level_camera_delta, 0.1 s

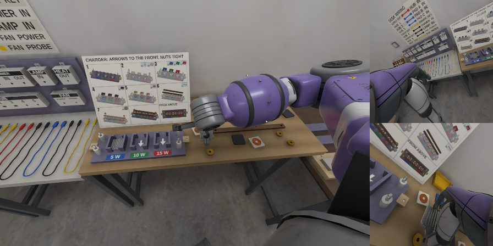R 79 433 315, 20 97 -10, 3 10 99, 28, tips 17 18 107, 17 77 108, 6 45 64, -11 44 56. L -389 126 -133, 0 100 0, 53 0 -85, 96, tips 15 12 123, 21 -106 124, 4 -106 125, -13 -107 122. Base. Head -32 49. Camera 503, 0 75 66, 100 0 0

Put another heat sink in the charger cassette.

R450495498499496499485t500511496i502487496m500500500r500500501 L500500500500500500500 E501499
